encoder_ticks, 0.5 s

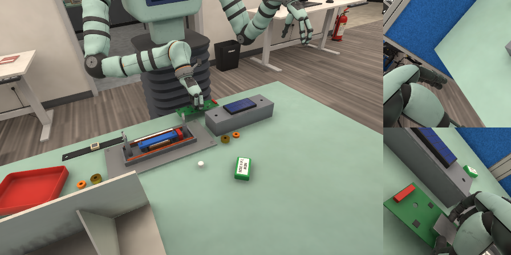R joints 29 25 -59 109 34 -103 102, 392 -53 880, 0 0 -100, 100 0 0, 14, tips 14 21 91, 15 57 91, 5 38 53. L joints 17 17 18 128 74 -139 53, 413 330 1054, 0 0 -100, -100 0 0, 81, tips 13 10 103, 18 -89 104, 3 -90 105. Torso joints 359. Base. Camera 1010 -301 1293, -75 27 -60, 40 91 -9
2382,2330,1380,3287,2434,873,3205,14,14,21,91,15,57,91,5,38,53,2241,2242,2255,3499,2891,463,2655,81,13,10,103,18,-89,104,3,-90,105,359,0,0,2048

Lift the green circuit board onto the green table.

2373,2321,1347,3237,2381,944,3200,0,15,30,87,16,49,88,5,37,54,2241,2242,2255,3499,2891,464,2655,81,13,10,103,18,-89,104,3,-90,105,359,0,0,2048
